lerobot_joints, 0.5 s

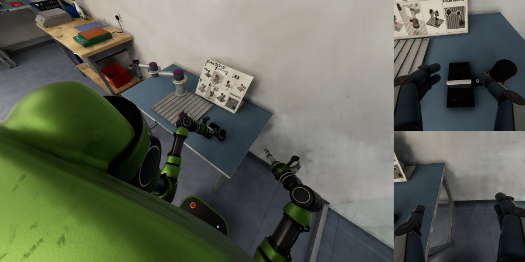R joints 0 -12 131 43 -70 72, 540 -149 1002, 82 0 -57, 0 -100 0, 126, tips 0 -75 146, 12 74 147, -12 74 147. L joints 24 -4 107 55 -85 38, 576 288 899, 81 -4 -59, -15 -98 -14, 70, tips 0 44 146, 12 -43 147, -12 -43 147. Torso joints 634. Base. Camera 90 43 1628, 45 33 -83, 59 -80 0
{"right_j1.pos": -0.2, "right_j2.pos": -12.4, "right_j3.pos": 130.7, "right_j4.pos": 43.1, "right_j5.pos": -69.8, "right_j6.pos": 72.1, "right_grip.pos": 100, "right_thumb_x.pos": 0.0, "right_thumb_y.pos": -74.9, "right_thumb_z.pos": 145.6, "right_index_x.pos": 11.5, "right_index_y.pos": 73.7, "right_index_z.pos": 146.7, "right_middle_x.pos": -11.5, "right_middle_y.pos": 73.7, "right_middle_z.pos": 146.7, "left_j1.pos": 24.2, "left_j2.pos": -3.7, "left_j3.pos": 106.8, "left_j4.pos": 55.2, "left_j5.pos": -85.2, "left_j6.pos": 37.5, "left_grip.pos": 55, "left_thumb_x.pos": 0.0, "left_thumb_y.pos": 44.0, "left_thumb_z.pos": 145.8, "left_index_x.pos": 11.5, "left_index_y.pos": -42.9, "left_index_z.pos": 146.7, "left_middle_x.pos": -11.5, "left_middle_y.pos": -42.9, "left_middle_z.pos": 146.9, "t1.pos": 634.4, "forward.pos": 0.0, "left.pos": 0.0, "turn_left.pos": 0.0}

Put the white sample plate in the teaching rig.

{"right_j1.pos": -0.2, "right_j2.pos": -12.4, "right_j3.pos": 130.7, "right_j4.pos": 43.1, "right_j5.pos": -69.8, "right_j6.pos": 72.1, "right_grip.pos": 100, "right_thumb_x.pos": 0.0, "right_thumb_y.pos": -74.8, "right_thumb_z.pos": 145.6, "right_index_x.pos": 11.5, "right_index_y.pos": 73.6, "right_index_z.pos": 146.8, "right_middle_x.pos": -11.5, "right_middle_y.pos": 73.6, "right_middle_z.pos": 146.8, "left_j1.pos": 24.2, "left_j2.pos": -3.6, "left_j3.pos": 105.0, "left_j4.pos": 55.3, "left_j5.pos": -85.0, "left_j6.pos": 36.1, "left_grip.pos": 56, "left_thumb_x.pos": 0.0, "left_thumb_y.pos": 44.2, "left_thumb_z.pos": 145.8, "left_index_x.pos": 11.5, "left_index_y.pos": -42.4, "left_index_z.pos": 147.0, "left_middle_x.pos": -11.5, "left_middle_y.pos": -43.5, "left_middle_z.pos": 147.0, "t1.pos": 634.4, "forward.pos": 0.0, "left.pos": 0.0, "turn_left.pos": 0.0}
